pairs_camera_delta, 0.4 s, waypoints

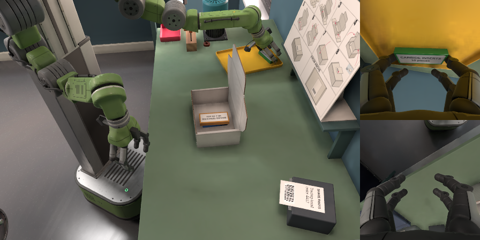R -141 109 873, 14 71 69, 48 -65 58, 60, tips 18 -38 147, 18 38 146, -18 38 147, -18 -38 147. L 426 -316 1350, 57 41 71, -37 -64 67, 94, tips 18 56 147, 18 -54 147, -18 -34 146, -18 34 146. Base. Camera 1633, -8 -69 -72

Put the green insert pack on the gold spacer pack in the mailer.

R: position x=+0 y=+0 z=+0 grip=-1 thumb thumb_x=+0 thumb_y=+1 thumb_z=+0 index index_x=+0 index_y=+0 index_z=+0 middle middle_x=+0 middle_y=+0 middle_z=+0 ring ring_x=+0 ring_y=+0 ring_z=+0 | L: position x=-1 y=-15 z=-14 rotation rx=+0.3 ry=-0.1 rz=+0.1 grip=-14 thumb thumb_x=+0 thumb_y=-3 thumb_z=+0 index index_x=+0 index_y=+7 index_z=+0 middle middle_x=+0 middle_y=-13 middle_z=+1 ring ring_x=+0 ring_y=+12 ring_z=+1 | base forward=+0 left=+0 turn_left=+0.0
